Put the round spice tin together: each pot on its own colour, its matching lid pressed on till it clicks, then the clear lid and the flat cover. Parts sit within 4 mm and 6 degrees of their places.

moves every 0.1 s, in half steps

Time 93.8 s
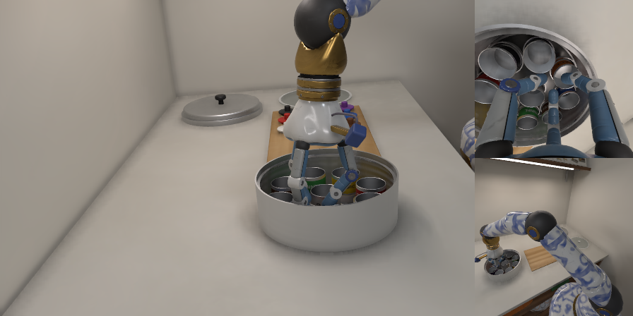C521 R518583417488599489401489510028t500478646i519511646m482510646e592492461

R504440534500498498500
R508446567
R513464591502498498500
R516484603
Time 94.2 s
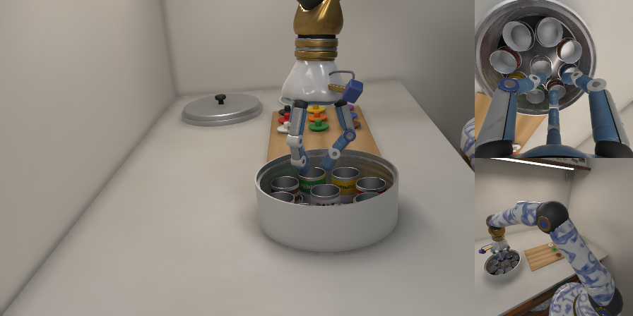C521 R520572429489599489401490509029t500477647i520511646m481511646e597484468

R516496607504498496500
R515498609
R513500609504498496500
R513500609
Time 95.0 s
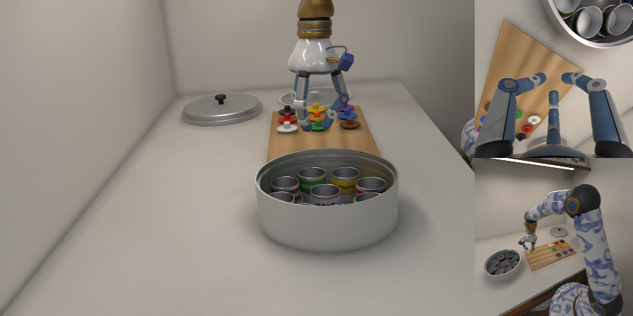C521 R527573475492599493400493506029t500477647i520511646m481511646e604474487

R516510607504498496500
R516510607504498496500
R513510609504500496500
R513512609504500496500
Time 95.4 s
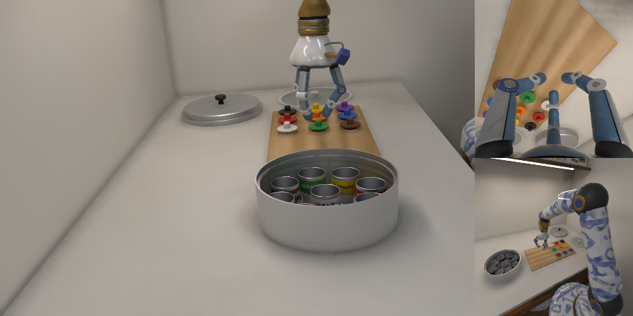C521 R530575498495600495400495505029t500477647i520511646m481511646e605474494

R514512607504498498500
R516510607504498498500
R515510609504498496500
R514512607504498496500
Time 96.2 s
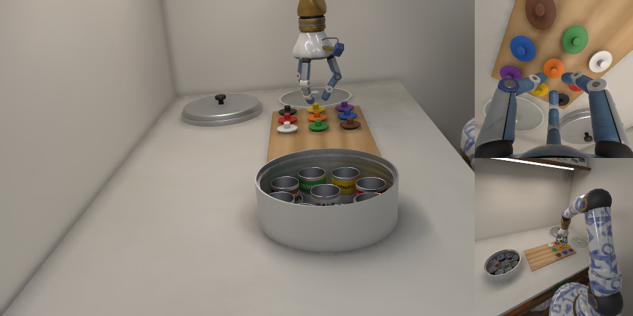C521 R537580544499600499400499502029t500477647i520511646m481511646e601478510

R510508575502500498500
R509506553
R504502528
R501500510502500500500
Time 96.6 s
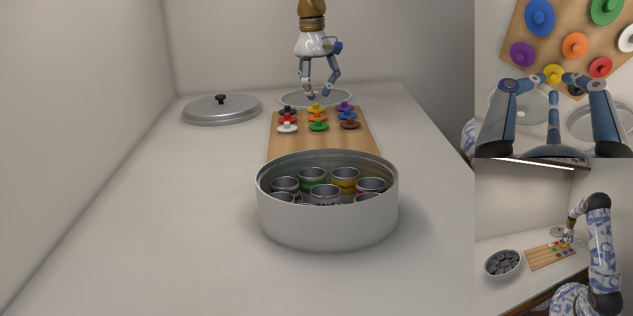C521 R539581556500600499400500501030t500477647i520511646m481511646e599481516

hold
hold
R500516500t500503500i498499500m502499500
R500532498502498500500t500505500i496498500m504498500
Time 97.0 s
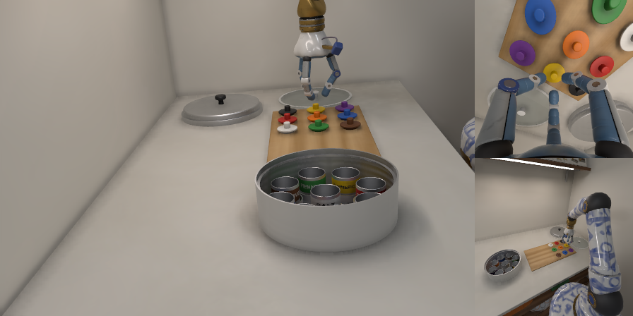C521 R539582556500600500400500501029t500478647i520511646m481511646e599481516

R500536498t500505500
R500530498t500505500i496498500m504498500
R500518500t500505500i496498500m504498500
Rt500505500i496498500m504498500
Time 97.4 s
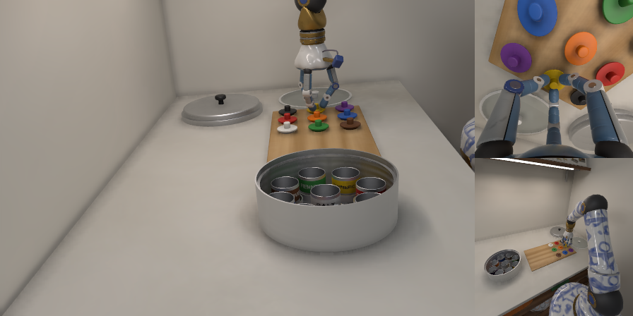C521 R539588556500600501400500500018t500484647i515509646m485508646e597483517

Rt500505500i496498500m504498500
Rt500505500i496497500m504498500
Rt500500499i496497500m499500500
R500498500t500503498i497498498m504497498
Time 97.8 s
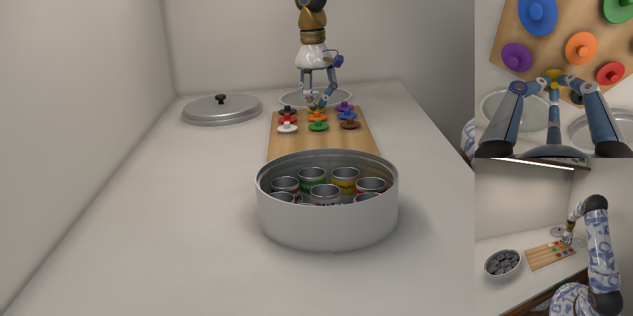C521 R539588556500600501400500501012t500487647i512507647m487508647e597483517

R500486500t500510495i489494493m512493493
R500470496t500516492i484491489m519489488
R500460470t500512494i487493492m515491491
R498460442
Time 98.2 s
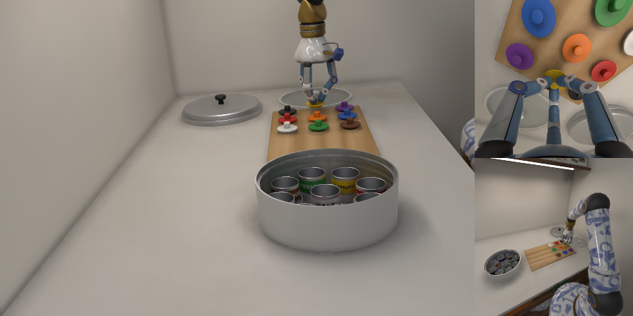C521 R539583553500600501400500500009t500489646i511507646m488507646e599480514

R497466416500498500500
R498478400
R499486392
R499488392498498500500
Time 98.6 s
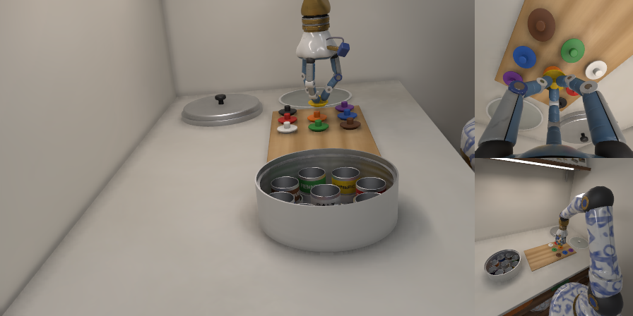C521 R538578534499600501400499500009t500489646i511507646m488507646e604475505

R499488392498496500500t500512494i486491491m516490490
R499488392t500513493i485491490m517490489
R497488392500498498500t500514492i484490489m518489488
R497488392500498498500
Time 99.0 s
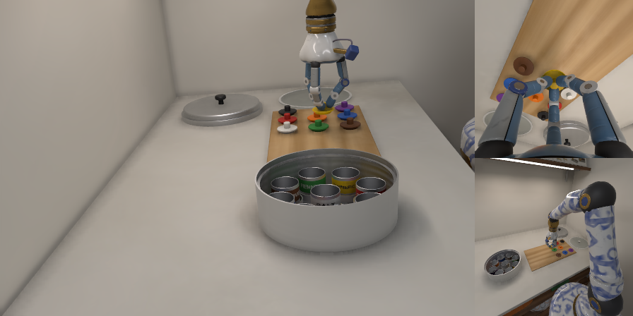C521 R537576510499600501400499498009t500489646i511506646m489507646e607472497

R499488392498496500500m518489489
R499488392t500514493
R499488392
R496488394500498500500
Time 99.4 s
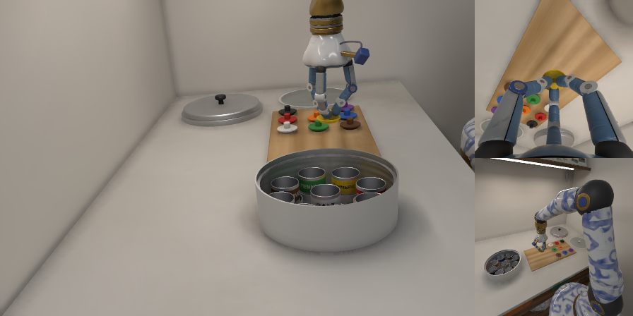C521 R537573490499600501400499496009t500489646i511506646m489507646e609472490

R497488392500496500500t500515492i483490489m519489488
R499490392
R499492392498498500500
R499494392498496500500e489514457
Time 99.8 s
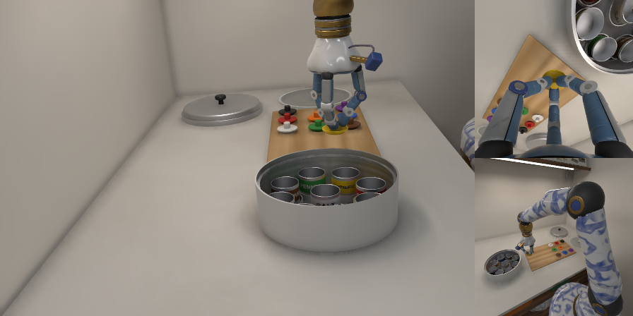C521 R536571464500600501400500494009t500489646i511506646m489507646e607473483

R496496398
R498498406i482490488m519488487
R498500426
R499500446500498500500
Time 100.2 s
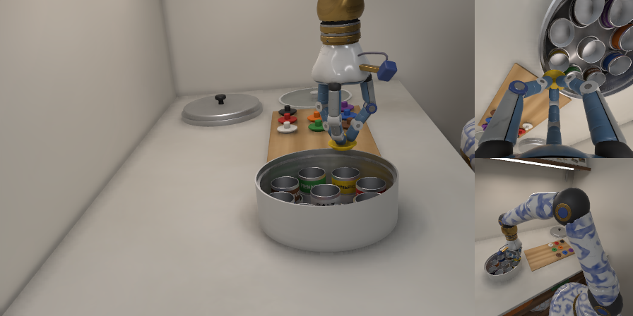C521 R535571445500600501400500493009t500489646i510506646m489507646e604477474

R500500472
hold
R500498500498500500500
R500498502
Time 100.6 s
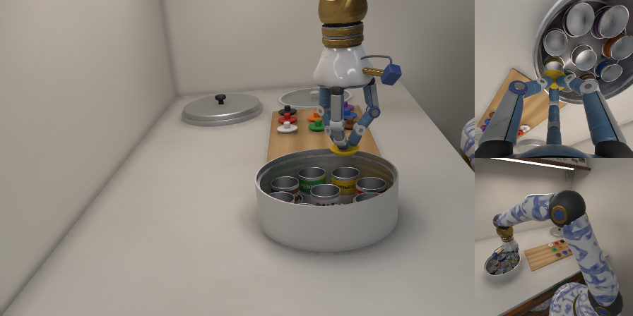C521 R535571441500600501400500492009t500489646i510506646m489507646e603478473

R500502502
R502522502
R502540502
R500544502
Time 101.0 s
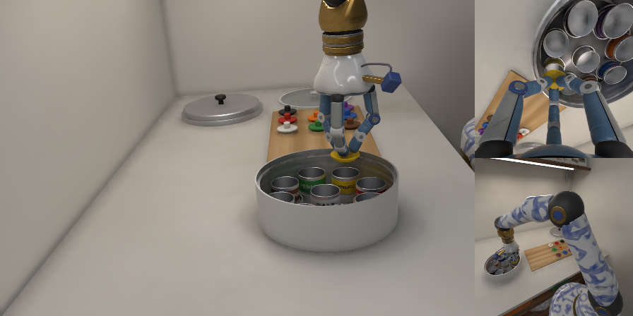C521 R535575441500600501400500492009t500489646i510506646m489507646e602479473

R500536502
R500528502
R502524500
R500524500
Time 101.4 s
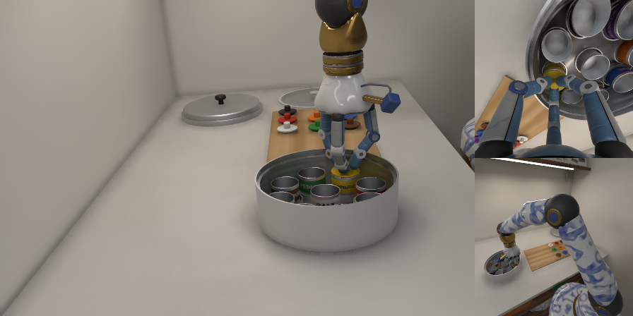C521 R535581441500600501400500492009t500489646i511506646m489507646e600480472

R500526500
R500526500
R500520500
R498502502
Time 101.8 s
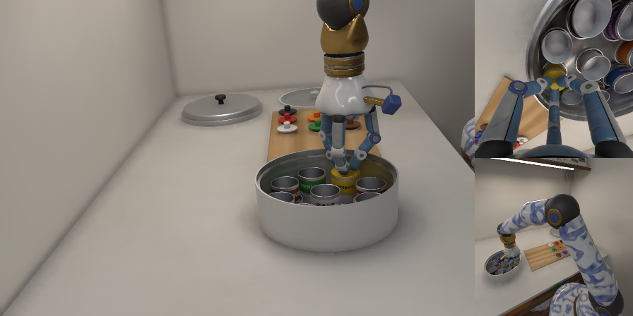C521 R535582441499600500400500492008t500490645i511507645m489507646e600481472

R498484502
R498480502
hold
hold
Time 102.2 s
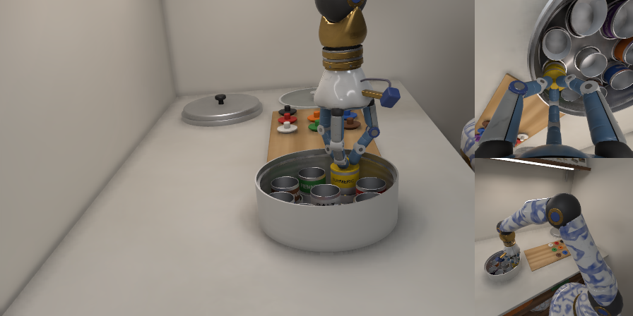C521 R535579442500600501400500492009t500489646i511507645m489507646e601480472

hold
R502508500t500512494i486492492m515491492
R502514498t500504498i495497497m505497497
R500512498t500499500i501500500m499500500
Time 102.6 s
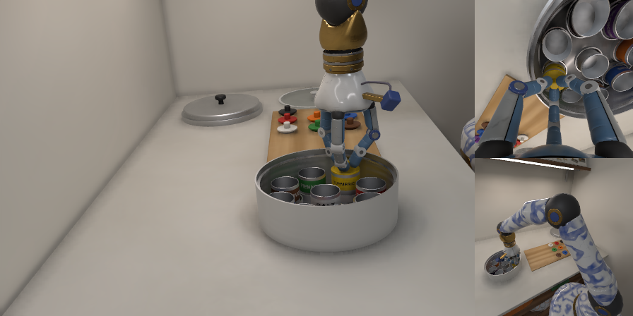C521 R535581441500600501400500492009t500489646i511507646m488507646e600480472

Rt500499500i501501500m499500500
R500496500t500498500i501501500m499501500
R500492500t500498500i501501500m498501500
R500484500t500493500i505503500m495503500
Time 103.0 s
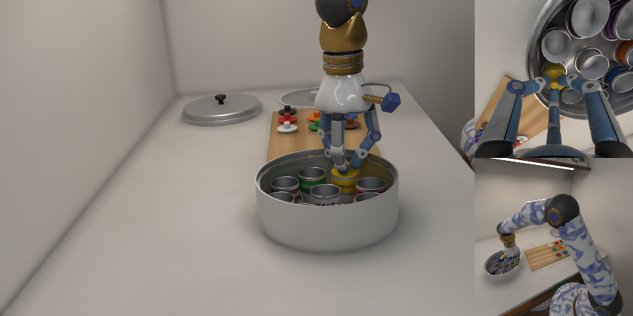C521 R535580441500600501400500492014t500486646i513508646m486508646e600480472

R500474504t500492500i507504500m494503500
R499464514t500493500i506503500
R496460530500502500500
R490470560500508500500
